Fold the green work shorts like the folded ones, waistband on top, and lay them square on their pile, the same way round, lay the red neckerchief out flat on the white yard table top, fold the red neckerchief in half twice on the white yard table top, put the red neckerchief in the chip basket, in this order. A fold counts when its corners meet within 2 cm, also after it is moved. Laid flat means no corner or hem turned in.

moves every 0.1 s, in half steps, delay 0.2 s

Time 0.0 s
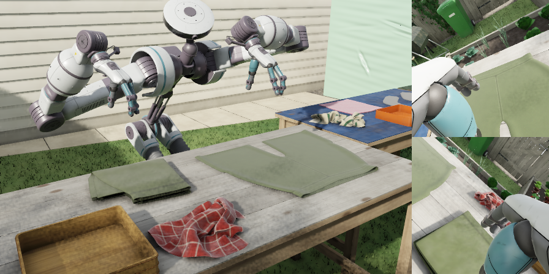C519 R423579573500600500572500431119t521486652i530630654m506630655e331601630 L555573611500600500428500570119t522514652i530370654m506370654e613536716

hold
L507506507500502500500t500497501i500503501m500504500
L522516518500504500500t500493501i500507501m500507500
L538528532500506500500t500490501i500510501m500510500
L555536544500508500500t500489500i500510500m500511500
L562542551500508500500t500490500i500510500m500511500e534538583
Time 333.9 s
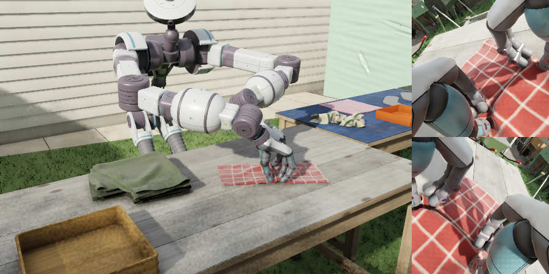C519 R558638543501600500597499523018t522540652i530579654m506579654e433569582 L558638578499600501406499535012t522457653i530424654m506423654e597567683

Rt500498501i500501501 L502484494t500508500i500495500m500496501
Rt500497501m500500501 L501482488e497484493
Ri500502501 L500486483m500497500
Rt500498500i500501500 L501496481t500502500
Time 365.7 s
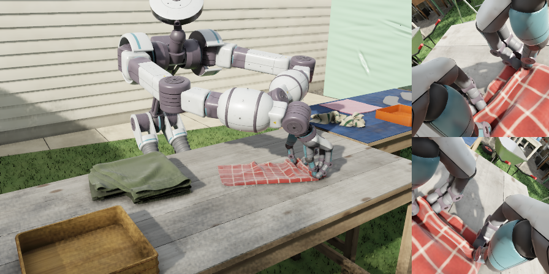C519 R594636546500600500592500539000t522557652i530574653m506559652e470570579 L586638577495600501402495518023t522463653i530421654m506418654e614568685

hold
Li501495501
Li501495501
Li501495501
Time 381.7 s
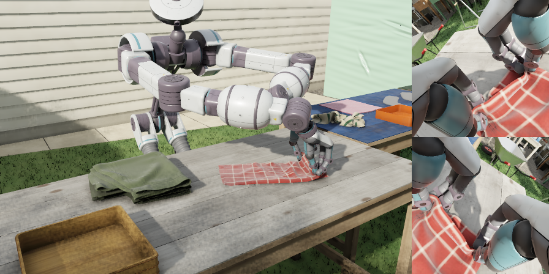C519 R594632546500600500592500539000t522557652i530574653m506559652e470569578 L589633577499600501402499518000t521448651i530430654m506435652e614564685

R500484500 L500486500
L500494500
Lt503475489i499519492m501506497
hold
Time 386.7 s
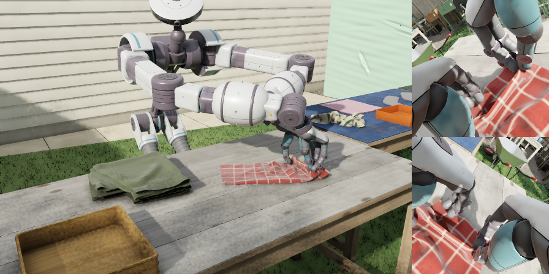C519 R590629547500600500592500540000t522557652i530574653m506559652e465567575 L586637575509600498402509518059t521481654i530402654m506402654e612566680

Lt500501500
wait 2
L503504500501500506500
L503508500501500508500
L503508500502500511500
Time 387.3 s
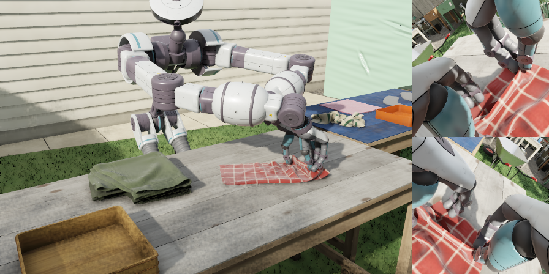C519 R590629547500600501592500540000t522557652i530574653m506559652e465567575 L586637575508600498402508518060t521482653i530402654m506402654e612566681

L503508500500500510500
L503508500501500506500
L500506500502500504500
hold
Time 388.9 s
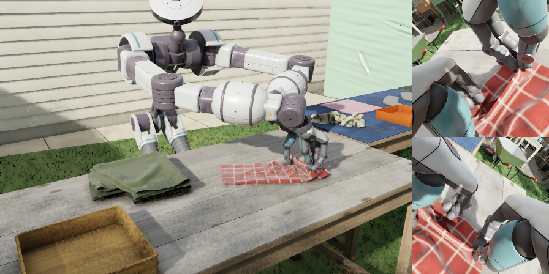C519 R590629547500600500592500540000t522557652i530574653m506559652e465567575 L587638575501600499402501518060t521482653i530402655m506402655e613567682

Lm501499500
hold
Lt501500500
hold
L500512500
hold
L500512500502500501500m499499500
hold
Lm499499501
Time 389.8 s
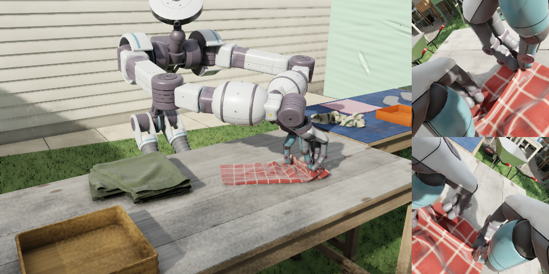C519 R590629547500600500592500540000t522557652i530574653m506559652e465567575 L587638575500600499402500518060t521482653i530401654m506402654e613567683

L498512499
Li500501501
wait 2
L494514501500500500500t500497500i500503500m500502500
L490514503t500493500i500507500m500506500
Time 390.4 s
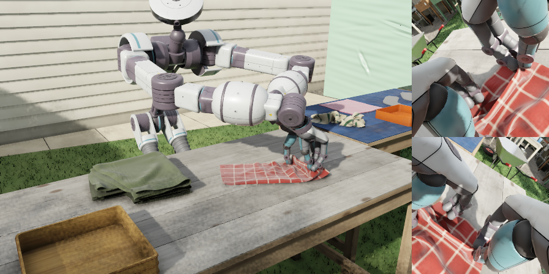C519 R590629547500600500592500540000t522557652i530574653m506559652e465567575 L587638575500600500402500518060t521482653i530402655m506402654e613567682

L489514502t500490500i500510500m500510500
L490514500t501495500i500504500m500501500
L492514501t501484498i500511498m500504499
L492516501t503473494i500518496m500508498
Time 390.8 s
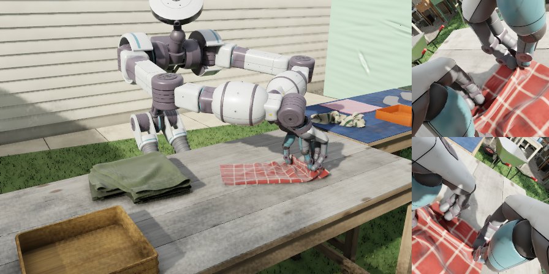C519 R590629547500600500592500540000t522557652i530574653m506559652e465567575 L585638576500600499402501518050t521478653i530406655m506407654e613568682

L494514501t503471493i500520496m500510498
L497512500501500498500t503477493i500515496m500510498
Lt501492498i500507499m500506500
Lt499503502i500501501m500503501
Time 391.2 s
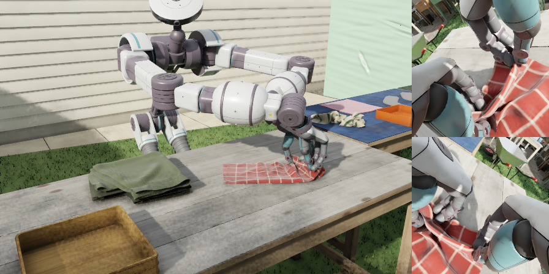C519 R590629547500600500592500540000t522557652i530574653m506559652e465567575 L584639576500600499402500518014t523454649i529423652m506416652e612568682

Lt499508504i500498502m500500502
Lt499509504i500497502m500500502
Lt499508503
Lt499506502
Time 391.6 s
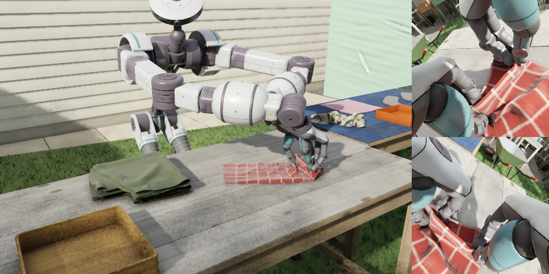C519 R590629547500600500592500540000t522557652i530574653m506559652e465567575 L584639576501600499402501518006t523451649i530427652m506421652e612568681

Lt499506502i500497501
hold
L499512502t500499500i500501500m500502500
L496512502t501489497i500508498m500505499
Lt502479492i500515495m500508497
L496512502t502480492i500514495m501507497
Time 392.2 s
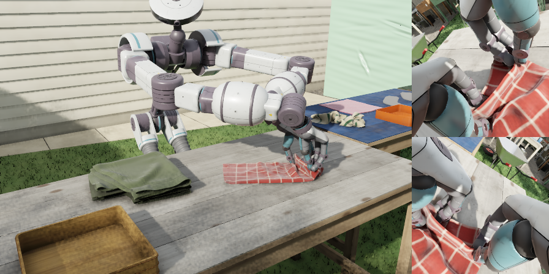C519 R590629547500600500592500540000t522557652i530574653m506559652e465567575 L584638576501600499402501518012t522455651i529425653m506422653e612568682

Lt502483493i500512496m501506498
hold
L497510500
Lt502482493i499513496m500506499
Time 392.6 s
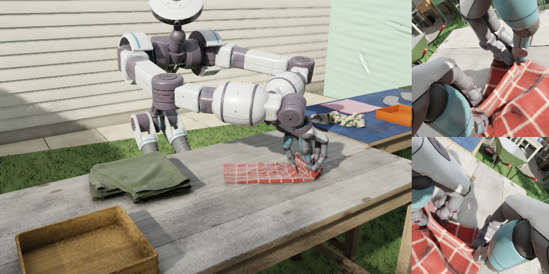C519 R590629547500600500592500540000t522557652i530574653m506559652e465567575 L583639576501600499402501518001t523449649i530429652m506427652e612568682

hold
Li499514495m500507498
Lt502480493i500515495
Lt502480492m500507498
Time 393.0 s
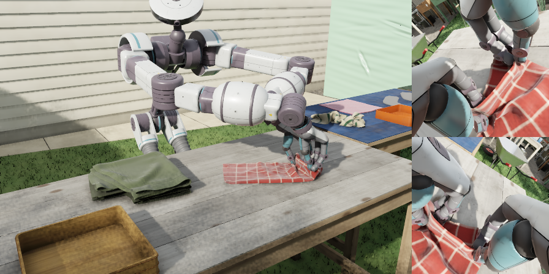C519 R590629547500600500592500540000t522557652i530574653m506559652e465567575 L583638576501600499402501518000t523449650i529429653m506428653e612568682

hold
L498512499t502479491i499516494m500508497
Li499517494
hold
Lt502478491m501508497
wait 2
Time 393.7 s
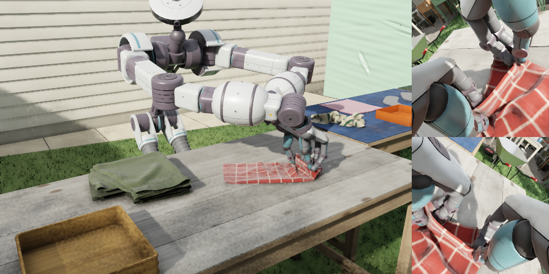C519 R590629547500600500592500540000t522557652i530574653m506559652e465567575 L583638576501600499402502518000t523450651i530430654m506429653e612568681

L497508500t502477490i500517493
R500500497 L497504500e502494501
R500498497 L498498499e503488502
R500494497 L500488500
R498492499 L500478500m500508496
R497490498498502499500 L502470501500500503500i498517493
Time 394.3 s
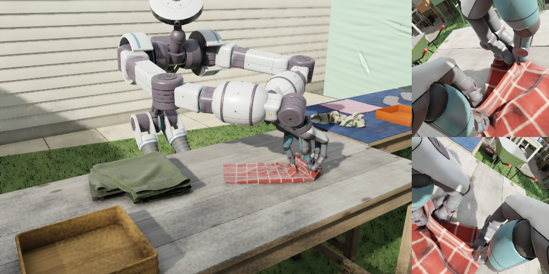C519 R590629547500600501592500540000t522557652i530574653m506559652e465567575 L583638576501600500402501518000t523450651i531430654m506429654e612567681

R497490498 L502466501
R498490496 L502464501
R498490496 L500464500502502501500
R498492496 L501470498
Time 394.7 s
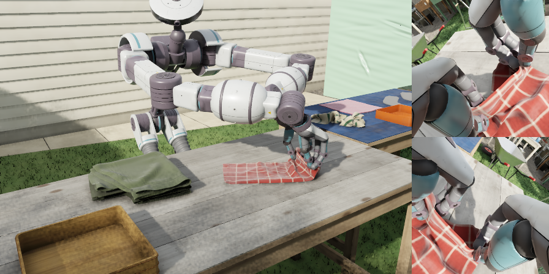C519 R589627547500600500592500539000t522557652i530574653m506559652e463566575 L583632576500600500402500518000t523450651i529430654m506430653e613565682

R498494499 L501478498
L500488500
L500494500
hold
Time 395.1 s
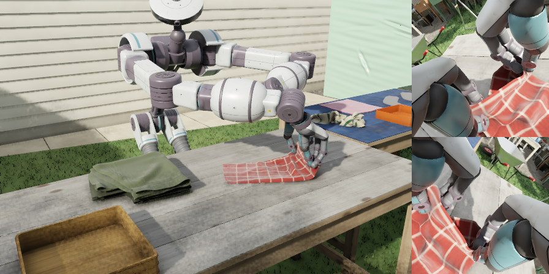C519 R589625546500600500592500540000t522557652i530574653m506559652e463565574 L583626576499600500402499519000t523450651i529430654m506430653e613563682

hold
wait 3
R498498499 L500498500
R498496499 L500498503498498499500e502490501
R498494499 L499494502e502490501
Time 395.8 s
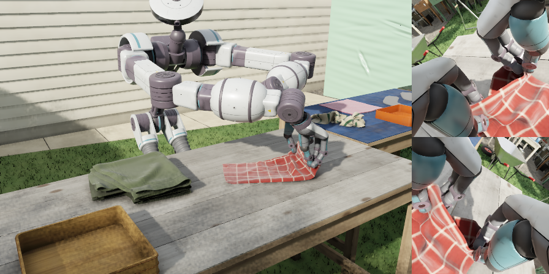C519 R589625546500600500592500539000t522557652i530574653m506559652e463565574 L583626576499600501402499519000t523450651i529430654m506430653e613562682

R498492499500498500500 L499492502
R498488499 L498488499
R497484500 L498486499
R496482499 L497482500
